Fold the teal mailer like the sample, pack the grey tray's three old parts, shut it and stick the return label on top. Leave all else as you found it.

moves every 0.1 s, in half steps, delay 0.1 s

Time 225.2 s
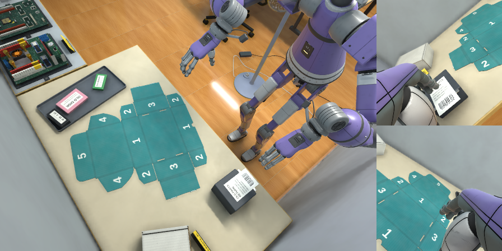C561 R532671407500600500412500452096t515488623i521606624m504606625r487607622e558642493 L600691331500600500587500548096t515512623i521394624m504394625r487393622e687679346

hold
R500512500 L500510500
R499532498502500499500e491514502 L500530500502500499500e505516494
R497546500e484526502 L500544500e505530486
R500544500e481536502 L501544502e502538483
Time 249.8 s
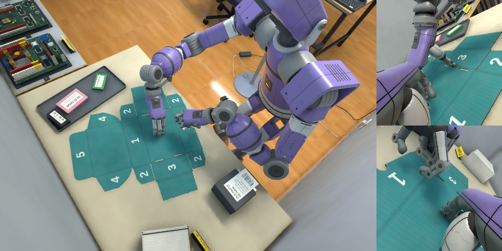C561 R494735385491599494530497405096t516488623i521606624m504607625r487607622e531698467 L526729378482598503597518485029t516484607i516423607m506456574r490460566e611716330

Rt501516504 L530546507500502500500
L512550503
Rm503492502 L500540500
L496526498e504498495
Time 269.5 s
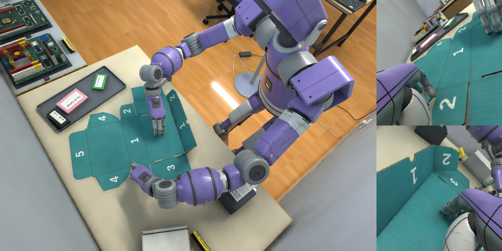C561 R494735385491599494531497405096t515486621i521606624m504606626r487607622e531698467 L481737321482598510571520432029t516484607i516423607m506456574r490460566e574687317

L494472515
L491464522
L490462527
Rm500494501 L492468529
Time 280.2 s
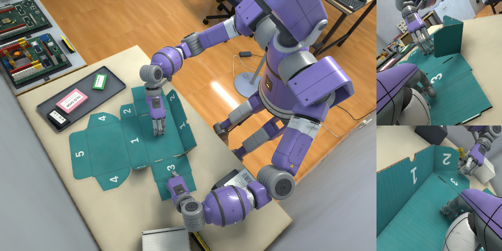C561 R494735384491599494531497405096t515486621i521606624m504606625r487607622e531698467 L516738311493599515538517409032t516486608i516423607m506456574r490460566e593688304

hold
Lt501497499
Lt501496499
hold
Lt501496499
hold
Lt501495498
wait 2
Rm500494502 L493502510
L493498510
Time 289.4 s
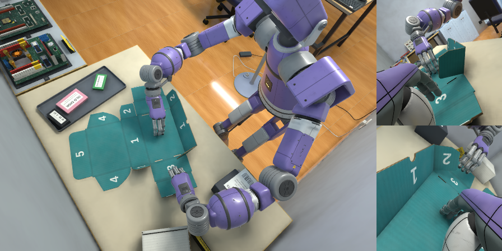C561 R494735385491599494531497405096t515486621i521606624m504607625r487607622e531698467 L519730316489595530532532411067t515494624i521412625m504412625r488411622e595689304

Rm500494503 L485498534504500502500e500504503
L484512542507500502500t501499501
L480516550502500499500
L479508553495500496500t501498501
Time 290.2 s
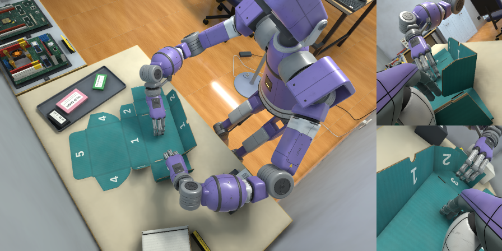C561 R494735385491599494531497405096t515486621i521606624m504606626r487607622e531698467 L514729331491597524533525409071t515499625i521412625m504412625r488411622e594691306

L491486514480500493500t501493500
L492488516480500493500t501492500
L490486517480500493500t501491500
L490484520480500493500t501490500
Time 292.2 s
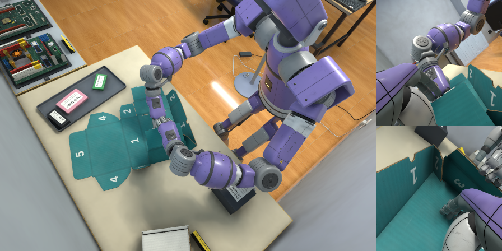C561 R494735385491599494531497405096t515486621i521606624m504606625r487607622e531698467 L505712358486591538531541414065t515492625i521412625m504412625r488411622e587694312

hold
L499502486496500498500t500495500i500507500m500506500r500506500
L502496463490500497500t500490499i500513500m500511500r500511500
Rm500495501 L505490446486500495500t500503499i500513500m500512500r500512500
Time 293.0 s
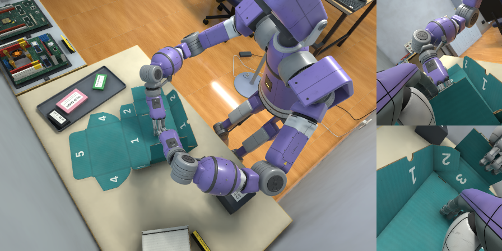C561 R494735385491599494531497405096t515486621i521606624m504606625r487607622e531698467 L507709345489596527533529410047t515490624i521428625m504427625r488427622e587688307

L468494444490500507500t500491499i500503500m500502500r500503500
Rm501495502 L463498448492500509500t500492499i500505500m500504500
L459506456493500510500t500491498i500506499m500505499
L454516462493500510500t499502501i500500501m500501501
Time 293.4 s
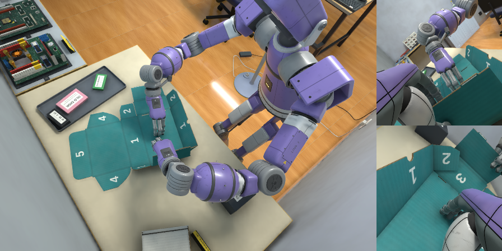C561 R494735385491599494531497405096t515486621i521606624m504606625r487607622e531698467 L501708333484596521531525408031t516474623i521430625m504426625r488429622e583683307

L450522467492500513500t500500501i500501500m500500501
L447524469491498514500t501488497i500507498m500504499
L447524469492498513500t500503501i500498500m500502500
L448528477493500510500
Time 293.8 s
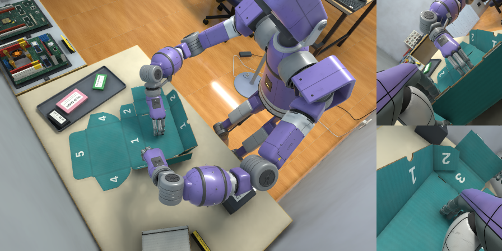C561 R494735385491599494531497405096t515486621i521606624m504606625r487607622e531698467 L491712326475596516529523407023t515470623i521434624m504429625r488430622e576680310

Rm500495502 L446534488t499510502
Rm500495503 L455540503
L474544515
L486546518498498501500
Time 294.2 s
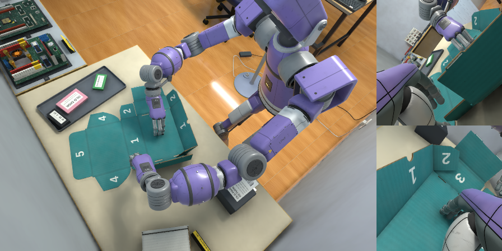C561 R494735385491599494531497405096t515486621i521606624m504606625r487607622e531698467 L481718324471595514528522406031t515476624i521430625m504430625r488430622e565675317

L490542517
L493528510
L495516506
Rm500496501
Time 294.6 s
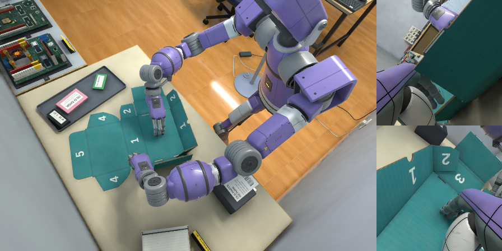C561 R494735385491599494531497405096t515487621i521606624m504606626r487607622e531698467 L479726327470595513528522407031t515476624i521430625m504430625r488430622e564678321

hold
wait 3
Lt500497500i500501500m500502500r499502500
Lt500494500i500504500m500505500r499505500
Lm500505500r500505500
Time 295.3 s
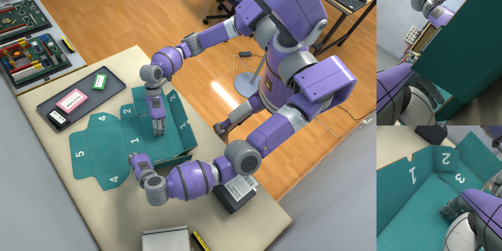C561 R494735385491599494531497405096t515487621i521606624m504606625r487607622e531698467 L479726327470595513528522407031t515476624i521430625m504430625r488430622e564678321

Lt500495500i500504500m500505500r500505500
Lt500496500i500504500m500505500r500505500
Lt500496500i500504500m500505500r500505500
Rm501496501 Lt500496500i500504500m500505500r500505500
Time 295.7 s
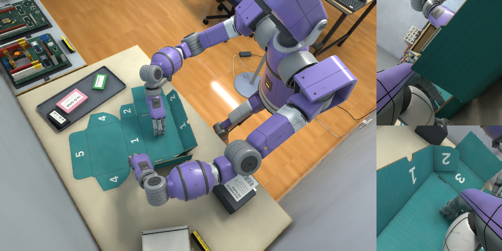C561 R494735385491599494531497405096t515487621i521606624m504606625r487607622e531698467 L479726327470595513528522407018t515469624i521435625m504437625r487437622e564678321

Lt500496500i500504500m500505500r500505500
Lt500496500i500504500m500505500r500505500
Lt500495500i500505500m500505500r500505500
Lt500495500i500505500m500505500r500505500
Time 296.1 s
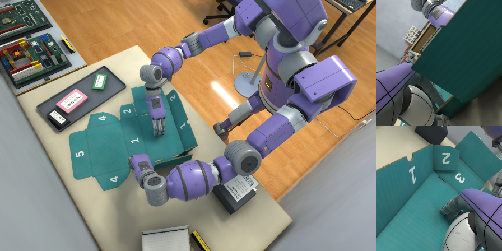C561 R494735385491599494531497405096t515486621i521606624m504607625r487607622e531698467 L479726327470595513528522407008t515464624i521440625m504443625r487443622e564678321

Lt500495500i500505500m500505500r500504500
Lt500500499i500505500m500501500
Rm500495502 Lt500498499m500502499r500502500
Lt502482494i500508497m500506497r500504500
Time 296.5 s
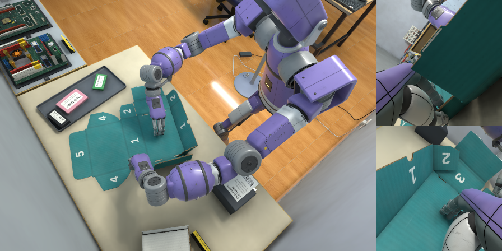C561 R494735385491599494531497405096t515487621i521606624m504607625r487607622e531698467 L479726327470595513528522407001t515462625i521445626m504447626r487448622e564678321

Lt504466484i499515492m501510495r500503500
Lt506456474i498523487m501513493
Lm501514492
Lt506460475i498524487
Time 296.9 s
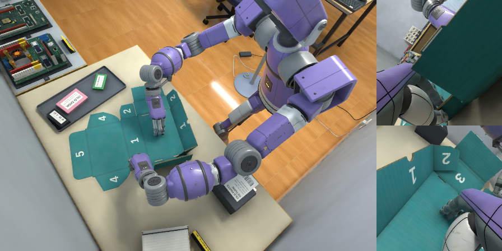C561 R494735385491599494531497405096t515487621i521606624m504607625r487607622e531698467 L479726327470595513528522407000t515459624i521446625m505447626r487452622e564678321

Lm501515491
hold
hold
hold
hold
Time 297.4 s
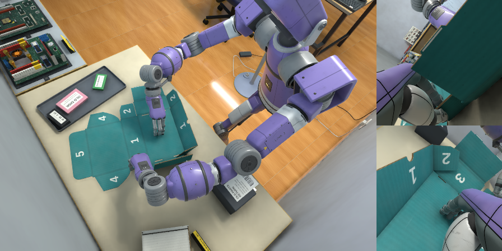C561 R494735385491599494531497405096t515487621i521606624m504607625r487607622e531698467 L479726328470594513528522407000t515458624i521446625m505446626r487452622e564678321

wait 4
Rm501495502 Lt506461476m500496499r501491500
Lm501491500r502491500
Lm501489501r502490501
Lt505465478i498529485m502482505r501482505
Lt505467479i498530484m501481504r500482504
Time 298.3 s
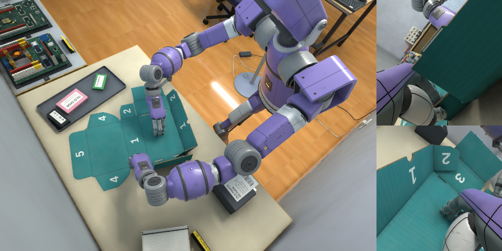C561 R494735385491599494531497405096t515487621i521606624m504607625r487607622e531698467 L479726328470594513528522407000t515454623i521442626m506438626r489443622e564678321

Lm501483502r500481503
Lm500485500r499482501
Lm500485499r499483499
Rm500495502 Lm500485498r499485498
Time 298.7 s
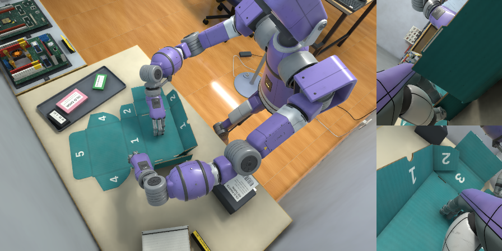C561 R494735385491599494531497405096t515487621i521606624m504607625r487607622e531698467 L479726328470594513529522407010t515454622i521442626m507416630r489419627e564678321

hold
hold
hold
hold
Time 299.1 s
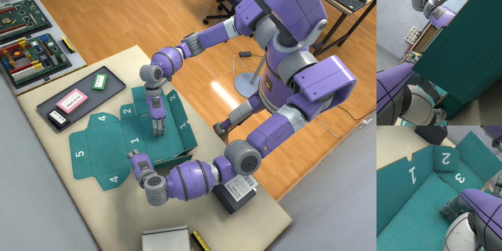C561 R494735385491599494531497405096t515487621i521606624m504606625r487607622e531698467 L479726328470594513529522407017t515454623i521442626m507401628r488404625e564678321

L495502504490500497500
L494500512482496493500
L492500516480496493500
L492502519480496493500
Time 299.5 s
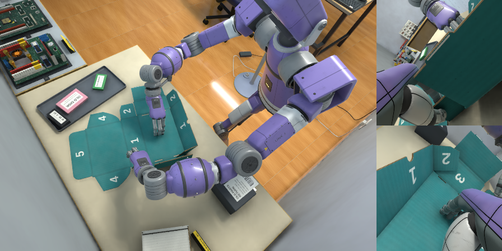C561 R494735385491599494531497405096t515487621i521606624m504606625r487607622e531698467 L478725329473596505531514406017t515454623i521443626m507401628r488404625e565679320

L494500519482496493500
L499496518485498494500e504498492
L504492519486500495500e508496487
L513488520485500494500
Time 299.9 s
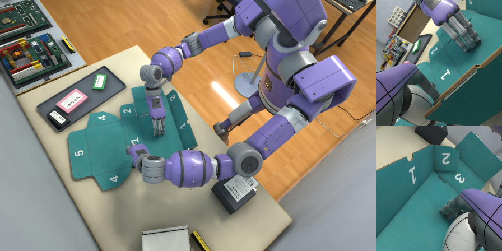C561 R494735385491599494531497405096t515486621i521606624m504606625r487607622e531698467 L478724333477597493534501406016t515453622i521443626m507401628r488404625e566679320

L525484524482500493500
L535484524478498491500
L542490523478500491500
R504534505 L547496523480500490500
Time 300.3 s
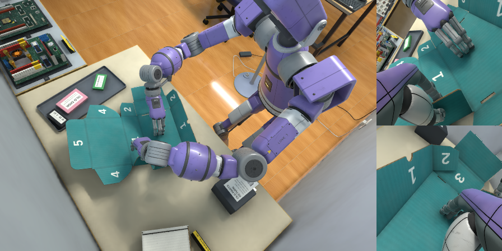C561 R494735384491599494531497405096t515486621i521606624m505606625r487607622e531698467 L483721336481596478535486407016t514452622i521441626m507401628r488404625e569679316

Rm499495501 L548506521482500489500
L547516523480500490500
L546524521480502490500
R504534505 L542530519482502489500
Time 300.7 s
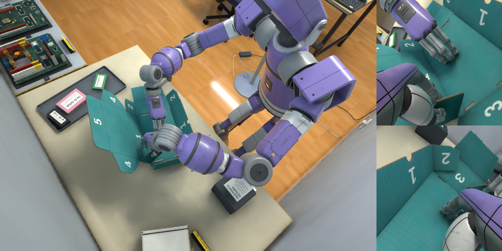C561 R494735385491599494531497405096t515486621i521606624m504607625r487607622e531698467 L493721340484592464536472411017t516453622i520440627m507401628r488404625e573680312

L526526511488500491500
hold
hold
L501510502499502496500
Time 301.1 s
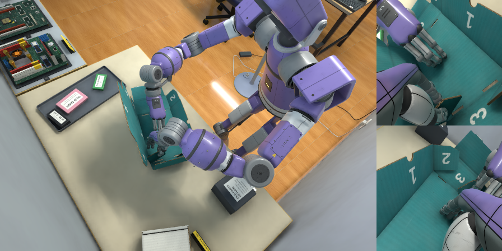C561 R494735385491599494531497405096t515486621i521606624m504607625r487607622e531698467 L497724341487590458535465413018t518453622i520440627m507401628r488404625e575682312

Rm500494502
hold
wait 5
Rm500494503
hold
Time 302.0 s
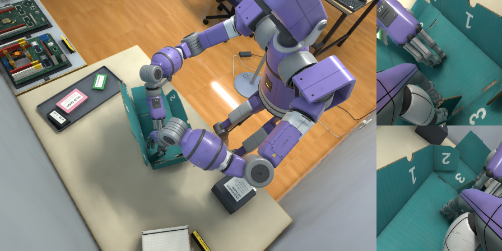C561 R494735385491599494531497405096t515486621i521606624m504607625r487607622e531698467 L497724341487590458535464413018t518453622i520440627m507401628r488404625e575682312

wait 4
Rm500495501
hold
hold
hold
L501508504486502491500
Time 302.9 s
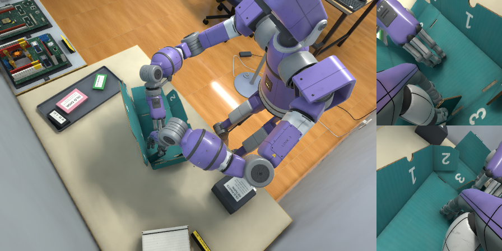C561 R494735385491599494531497405096t515486621i521606624m504606625r487607622e531698467 L497724341487590458535464413018t518453622i520440627m507401628r488404625e575682312

L500510507470502487500
L500508510465500486500
L501508512465500486500
L503508510462500486500
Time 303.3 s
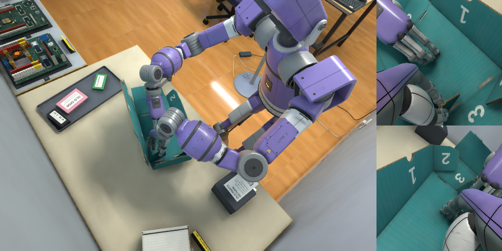C561 R494735385491599494531497405096t515486621i521606624m504606625r487607622e531698467 L498724342492581441532447422020t519455623i520440626m507401628r488404625e570680315

L503506510462502486500
Rm499495501 L503506508462500486500m500493498r500489497
L505506504461500484500
L504518499470500487500t498464478
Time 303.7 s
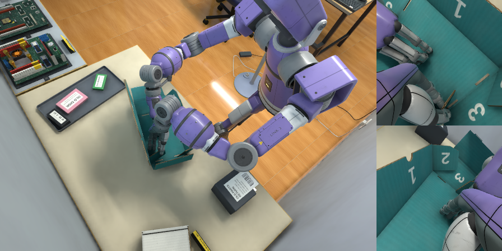C561 R494735385491599494531497405096t515486621i521606624m505607625r487607622e531698467 L498724344496565424528428436025t522458624i519437627m507397627r488398624e563678322

L504528495i500536482
Rm499494502 L504528492t496463478
L503522488
hold
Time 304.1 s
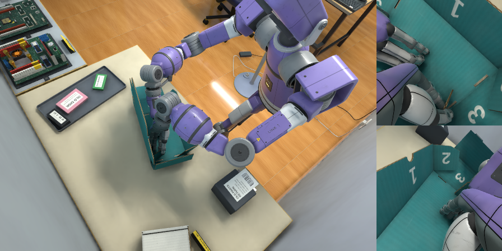C561 R494735385491599494531497405096t514487621i521606624m504607625r487607622e531698467 L498725345496561421527424440027t525459624i519438627m506396626r488393622e562678325

R501536504
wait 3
Rm500493502
L501520482
L501522482
hold
hold
Rm500493503
L502522479
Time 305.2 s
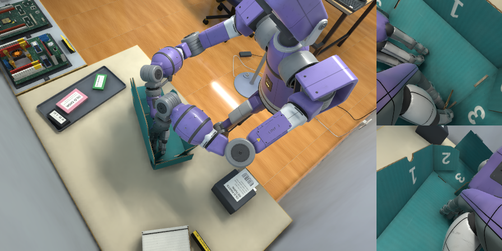C561 R494735385491599494531497405096t514487621i521606624m504607625r487607622e531698467 L498725345495561421527425440027t525460624i519439626m506396626r488393622e562679325

hold
R501516504m500492502
R501474504502506493500
R499432506502508493500 Lm502496500
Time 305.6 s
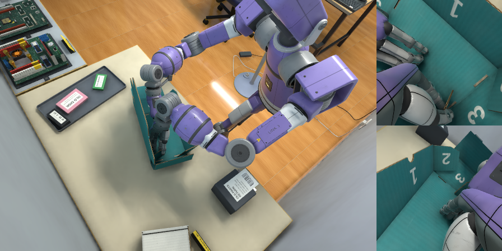C561 R495735385492600495531497405096t515490622i521606624m503605627r487607622e531698467 L498725345495561421526425440027t525460624i519439626m506397626r488393622e562679324

R495406504501508494500t499499501m501501499 L502522479m504493500
R494426515501512492500t497497501m500506498 Lm505493500
R487458530501520484500m500506498 Lm505492500
R482480543500526480500 L504524479488496491500m505490499
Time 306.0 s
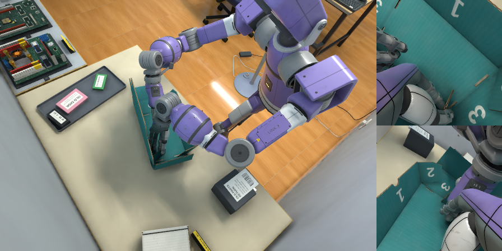C561 R494718388497600496523497403096t516488623i521606624m504604626r487607622e528693469 L498725345495561421526425440027t525460624i519439626m508396626r488393622e562678325

R483488548500528477500 Lm504488498
R483490548500528477500m500501500
R483488548500528480500
R483488548500530480500
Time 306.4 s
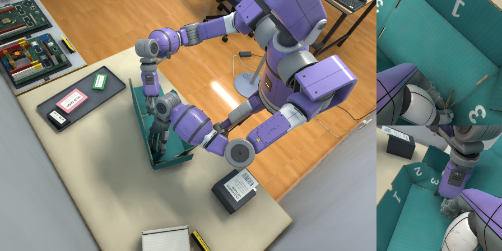C561 R492715399512599494501494400096t515488623i521606624m504606625r487607622e529692476 L498725345495562421527425440027t525460624i519439626m508396627r488393622e562678324

R483488548502530479500
R483488548500528477500
R483490548502528479500
R486492538501524484500
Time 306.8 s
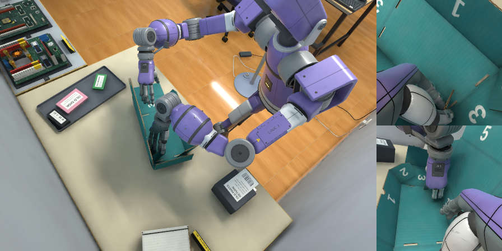C561 R489711410525596490479495402096t515488623i521606624m504606625r487607622e531691484 L498725345495562421527425440027t525460624i519439626m508396627r488393622e562678324

R490496517501512492500
hold
hold
hold
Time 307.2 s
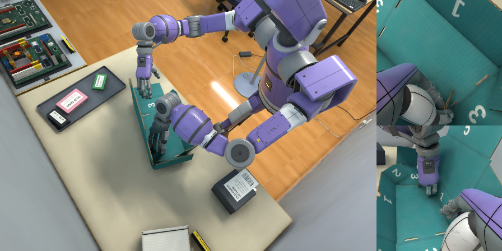C561 R488710414529595488471497404096t515488623i521606624m504606625r487607622e532690487 L498725345495562421527425440027t525460624i519439626m508396627r488393622e562678324

hold
hold
R496504495
R495506494
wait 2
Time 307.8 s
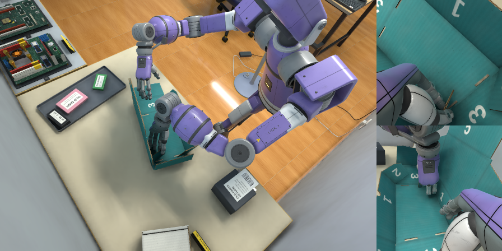C561 R488711413529595489471497404096t515488623i521606624m504606625r487607622e532690487 L498725345495562421527425440027t525460624i519439626m508396627r488393622e562678324

hold
Rm500497500
Ri498500500m500477498r500487501
Ri496500500m501449480r500460494
Ri495500500m502447461r502439468
Rm502465458r503450451
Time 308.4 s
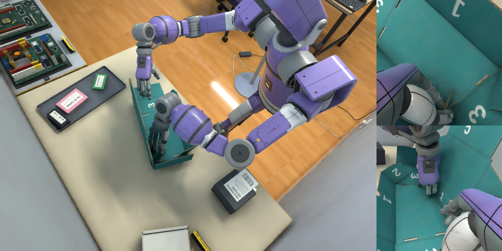C561 R488711413529595489471497404089t515488623i519606624m504579621r487589622e532690487 L498725345495562421527425440027t525460624i519439626m508396627r488393622e562678324

Ri498500500r503477453
hold
Rm500498493r500500491
R498502497499500498500t500505501i500499500m500499494
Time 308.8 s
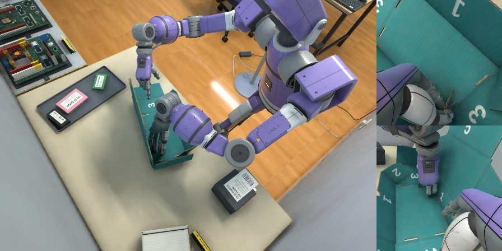C561 R488711413529595489471497404072t515488623i515605624m506544580r490540568e532690487 L498725345495562421527425440027t525460624i519439626m508396627r488393622e562678324

R493506500495506494500t500511501i500493501m500500496
R488512507493516488500t500514501i500489502
R484516512492520483500t500512497i500486498
R483516510490522483500t499511491i499486492
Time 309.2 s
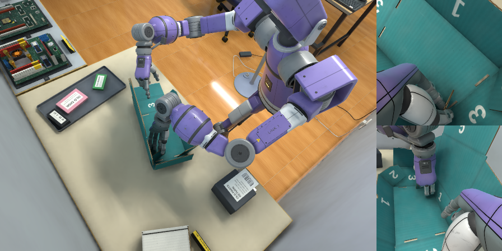C561 R487712414533593484466496406058t516499624i515598625m506544574r490540566e533691487 L498725345495562421527425440027t525460624i519439626m508396627r488393622e562678324

R483516510490522483500t500513483i500488487
R483516510490522483500i501489485
R483516510490520483500t500504492i500497493
R484516509490520483500t500503497i500497496
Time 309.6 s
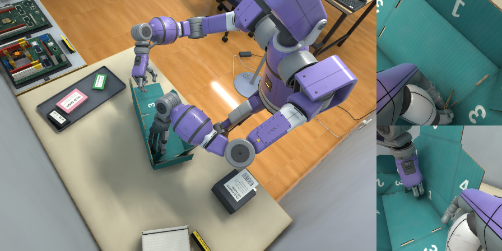C561 R485714417541587471451494413032t516515610i516580612m506544574r490540566e536693489 L498725345495562421527425440027t525460624i519439626m508396627r488393622e562678324

R486518511491522482500i500498500r500500499
R486516511491522482500t500500499i500500499
R484516512490522483500t500502499i500499499
R483516510490520483500t501508498i501494497m500500497r500501498
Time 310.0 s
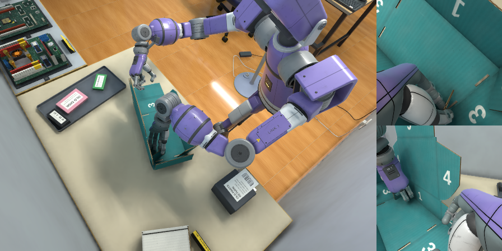C561 R482717419546578458437495422028t516517607i516577609m506544574r490540566e539695490 L498725345495562421527425440027t525460624i519439626m508396627r488393622e562678324

R484518509490520483500t500501500i500499499m501500500r500500501
R484518509490522483500m500500501r500500501
R477520502492518486500t500496501
R466524491494512489500
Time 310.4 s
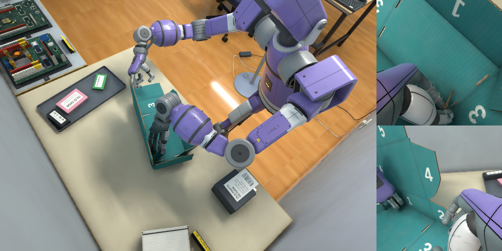C561 R479720421547568444425498433025t516520606i516575607m507544574r490540566e542698491 L498725345495562421527425440027t525460624i519439626m508396627r488393622e562678324

R449528475497508492500
R438532467
R450524470
R477512482
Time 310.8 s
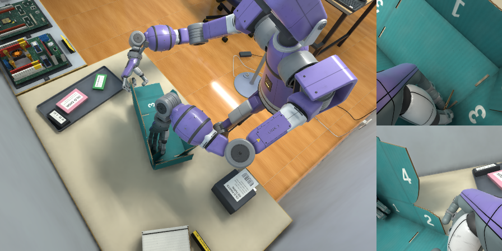C561 R470725418548563439421500438027t516518607i516576607m506544574r490540566e536697482 L498725345495562421527425440027t525460624i519439626m508396627r488393622e562678324

hold
hold
hold
hold
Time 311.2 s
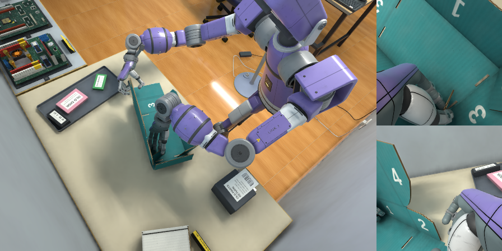C561 R467726416547564439421500438027t516518607i516576607m506544575r490540566e534696479 L498725345495562421527425440027t525460624i519439626m508396627r488393622e562678324

R509510466t500498500i500502500
R522518439
R541514457i500501500
R556506491
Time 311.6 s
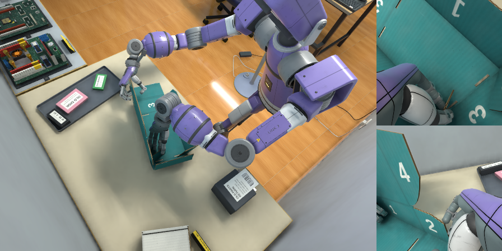C561 R471728409548564439421500438030t516516607i516578607m506544575r490540566e535699477 L498725345495562421527425440027t525460624i519439626m508396627r488393622e562678324

R561502502 L504524482
R562502489e542514539
R558502474
R550502463 L506526481
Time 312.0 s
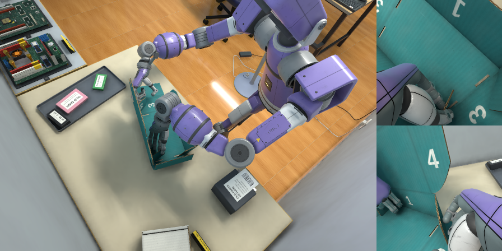C561 R484728408547564439421500439030t516516607i516579608m506544574r490540566e544703485 L498725345495561421527425440027t525460624i519439626m509396627r488393622e562678324

R538504454
R529502448i500499500
R517502450i500499500
R509502456
